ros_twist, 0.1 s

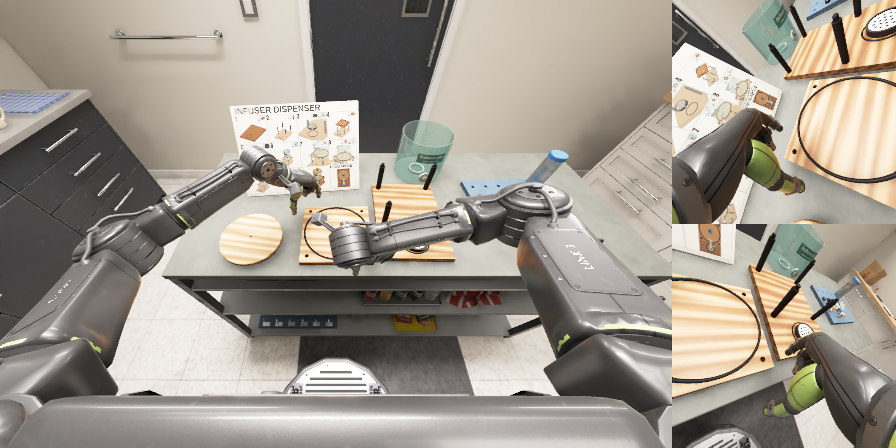R 397 -85 74, 0 0 -100, 72 -70 0, 58, tips 15 -3 124, 15 96 125, 6 44 74, -10 40 66, -22 39 59. L 588 91 89, 0 0 -100, -71 70 0, 58, tips 15 3 124, 15 -96 126, 6 -43 74, -10 -40 66, -21 -39 59. Base. Head 0 52. Camera 100 0 599, 62 0 -78, 0 -100 0

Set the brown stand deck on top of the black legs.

right_twist: {linear: {x: -0.001, y: -0.001, z: -0.116}, angular: {x: 0.00, y: 0.00, z: 0.00}}
right_gripper: {position: 0.058}
right_thumb: {thumb_x: 0.000, thumb_y: 0.000, thumb_z: 0.000}
right_index: {index_x: 0.000, index_y: 0.000, index_z: 0.000}
right_middle: {middle_x: 0.000, middle_y: 0.000, middle_z: 0.000}
right_ring: {ring_x: 0.000, ring_y: 0.000, ring_z: 0.000}
right_little: {little_x: 0.000, little_y: 0.000, little_z: 0.000}
left_twist: {linear: {x: 0.000, y: 0.003, z: 0.000}, angular: {x: 0.00, y: 0.00, z: 0.00}}
left_gripper: {position: 0.058}
left_thumb: {thumb_x: 0.000, thumb_y: 0.000, thumb_z: 0.000}
left_index: {index_x: 0.000, index_y: 0.000, index_z: 0.000}
left_middle: {middle_x: 0.000, middle_y: 0.000, middle_z: 0.000}
left_ring: {ring_x: 0.000, ring_y: 0.000, ring_z: 0.000}
left_little: {little_x: 0.000, little_y: 0.000, little_z: 0.000}
cmd_vel: {linear: {x: 0.000, y: 0.000}, angular: {z: 0.00}}
head: {pan: 0.00, tilt: 0.00}
